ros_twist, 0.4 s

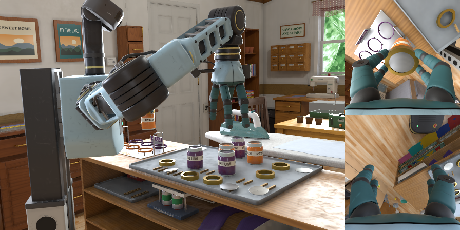R 368 -329 316, 0 0 -100, 0 100 0, 112, tips 19 -66 131, 19 66 131, -19 66 131, -19 -66 131. L 261 599 229, 1 0 -100, -19 -98 0, 49, tips 20 30 130, 19 -35 131, -19 -39 131, -19 36 131. Base. Camera 112 -1116 445, 15 98 -14, 99 -16 -4

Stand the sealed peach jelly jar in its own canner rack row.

right_twist: {linear: {x: 0.001, y: 0.000, z: 0.000}, angular: {x: 0.00, y: 0.00, z: 0.00}}
right_gripper: {position: 0.112}
right_thumb: {thumb_x: 0.000, thumb_y: 0.000, thumb_z: 0.000}
right_index: {index_x: 0.000, index_y: 0.000, index_z: 0.000}
right_middle: {middle_x: 0.000, middle_y: 0.000, middle_z: 0.000}
right_ring: {ring_x: 0.000, ring_y: 0.000, ring_z: 0.000}
left_twist: {linear: {x: -0.021, y: 0.012, z: -0.001}, angular: {x: 0.00, y: 0.00, z: 0.09}}
left_gripper: {position: 0.034}
left_thumb: {thumb_x: 0.000, thumb_y: 0.000, thumb_z: 0.000}
left_index: {index_x: 0.000, index_y: 0.000, index_z: 0.000}
left_middle: {middle_x: 0.000, middle_y: 0.000, middle_z: 0.000}
left_ring: {ring_x: 0.000, ring_y: 0.000, ring_z: 0.000}
cmd_vel: {linear: {x: 0.000, y: 0.000}, angular: {z: 0.000}}
